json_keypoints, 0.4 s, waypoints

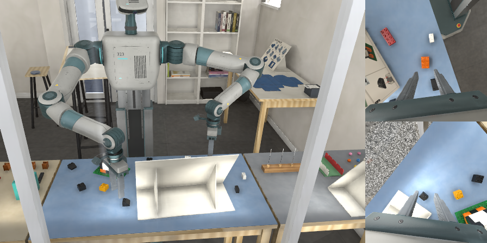R 684 -78 85, 0 0 -100, -86 -51 0, 52. L 430 385 80, 0 0 -100, -96 27 0, 52. Base. Camera 1714 17 934, -88 15 -45, 15 99 3
{"right": {"points": [684.7, -77.9, 205.4, 715.1, -59.6, 85.3, 653.3, -96.3, 85.6]}, "left": {"points": [429.4, 385.8, 199.5, 395.2, 395.2, 79.4, 464.4, 375.7, 79.7]}, "base": [0.0, 0.0, 0.000]}

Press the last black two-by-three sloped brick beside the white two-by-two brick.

{"right": {"points": [684.7, -77.9, 205.3, 715.1, -59.6, 85.2, 653.3, -96.3, 85.5]}, "left": {"points": [425.8, 471.7, 176.7, 391.1, 479.8, 56.6, 461.2, 463.7, 56.8]}, "base": [0.1, 0.1, 0.000]}
